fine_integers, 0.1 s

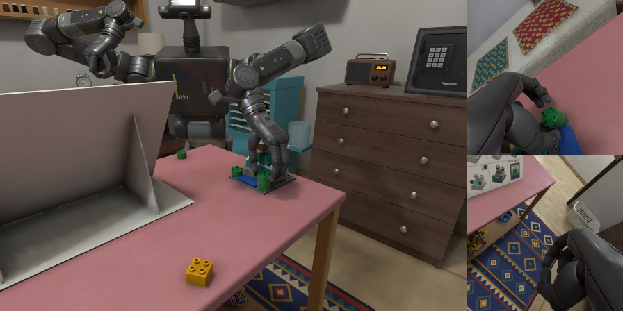R 357 -240 233, 0 0 -100, 87 -50 0, 0, tips 17 40 104, 20 54 107, 6 45 62, -10 43 55, -22 43 50. L 641 254 54, 4 -3 -100, -70 -71 -1, 44, tips 15 -17 124, 24 -76 126, 6 -76 125, -10 -41 63, -22 -39 57. Base. Camera 1223 198 317, -93 -3 -36, -3 100 0
35700,-24007,23348,-27176,-15693,48,0,1719,4021,10443,1972,5386,10681,642,4497,6161,-996,4306,5522,-2199,4255,5004,64127,25412,5393,28944,-11858,739,4380,1522,-1721,12415,2373,-7627,12564,649,-7575,12528,-1033,-4137,6267,-2161,-3898,5747,0,0,0

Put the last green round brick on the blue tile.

35682,-24013,23335,-27180,-15696,48,1,1819,4421,10243,2072,4986,10481,642,4397,6661,-996,4206,5922,-2099,4055,5404,63513,24683,7347,28724,-12357,719,4501,1522,-1621,12415,2373,-7727,12564,649,-7675,12528,-1035,-4108,6419,-2061,-3898,5947,-2,5,2
